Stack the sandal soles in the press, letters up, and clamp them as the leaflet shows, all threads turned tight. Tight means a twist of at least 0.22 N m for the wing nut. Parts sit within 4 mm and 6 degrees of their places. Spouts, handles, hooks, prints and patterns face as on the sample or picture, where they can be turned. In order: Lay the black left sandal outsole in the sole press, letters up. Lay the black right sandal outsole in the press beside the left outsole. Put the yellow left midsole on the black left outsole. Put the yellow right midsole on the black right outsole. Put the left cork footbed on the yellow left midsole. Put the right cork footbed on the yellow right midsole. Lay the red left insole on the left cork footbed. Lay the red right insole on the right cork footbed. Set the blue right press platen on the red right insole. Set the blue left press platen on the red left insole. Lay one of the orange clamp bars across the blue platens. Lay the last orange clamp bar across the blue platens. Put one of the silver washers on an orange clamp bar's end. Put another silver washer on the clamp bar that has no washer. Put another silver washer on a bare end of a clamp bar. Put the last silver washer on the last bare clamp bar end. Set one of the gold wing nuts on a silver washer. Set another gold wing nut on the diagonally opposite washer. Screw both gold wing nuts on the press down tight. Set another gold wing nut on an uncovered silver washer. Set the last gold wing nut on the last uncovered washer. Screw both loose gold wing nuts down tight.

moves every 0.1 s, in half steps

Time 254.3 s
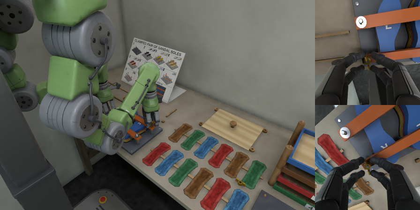C536 R490654433500600500469500595012t518486646i518514647m482514647r482485647e458608364 L436654451500600500563500422012t519514646i518486647m482486647r482515647e367609422

hold
hold
Li500503499
R499490499500488500500 L499488499500490500500r500499500
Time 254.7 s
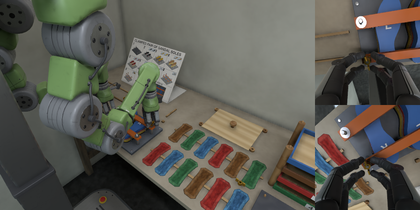C536 R490654433500600500468500595012t519486647i518514647m482514646r482485647e458608364 L436654451500600500564500423012t519514646i518486647m482486647r482514647e367609422

R499470499500468500500 L499470499500468500500i500503498r500500499
R499466499500438500500m500499500 L499468499500438500500r500501500
R499482499500406500500t500500499m500501500 L499482499500406500500i500501499r500501500
R499496499500388500500t500498500 L500494500500388500500i500498501
